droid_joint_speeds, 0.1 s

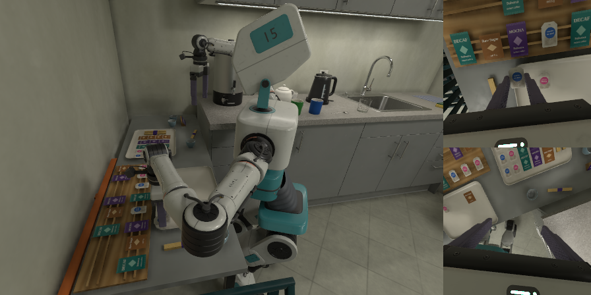R joints 152 29 -123 88 -39 97 -134, 404 -175 331, 0 0 -100, 0 -100 0, 128. L joints 115 86 -112 130 -87 91 -105, 321 357 56, 0 1 -100, 51 -86 -1, 38. Torso joints 231. Base. Camera -18 832 650, 25 -84 -48, -95 -31 5

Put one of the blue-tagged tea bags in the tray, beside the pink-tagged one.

[0.00, 0.00, 0.00, 0.00, 0.00, 0.00, 0.00, 0.00, -0.15, -0.28, -0.14, 0.42, -0.14, -0.32, 0.66, 0.72, -0.001, 0.000, 0.000, 0.00]
